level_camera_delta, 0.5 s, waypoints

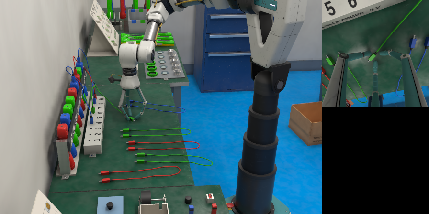R -128 851 1575, 0 100 0, 66 0 75, 30, tips 0 -21 200, 18 11 199, -18 11 199. Base. Camera 863, 0 45 89, 100 0 0

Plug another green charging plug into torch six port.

R500502500500500500483t500510500i492495500m507496500 B500500500
